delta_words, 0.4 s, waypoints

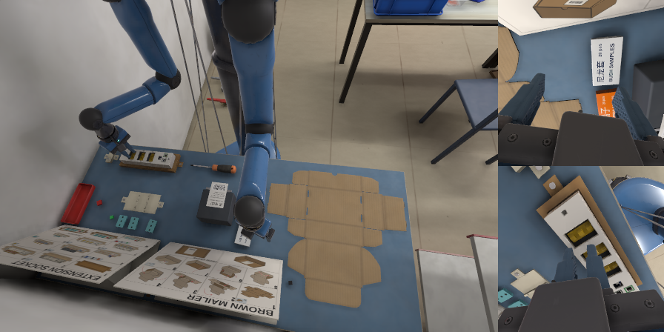R -586 831 499, 0 100 0, 54 0 84, 18. L -60 814 168, 0 100 0, -87 0 50, 94. Base. Camera 921, -9 89 44, 99 10 0

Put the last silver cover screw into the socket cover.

R left 100 down 4 away 11 ccw 34 tipleft 1 L right 0 B500500500
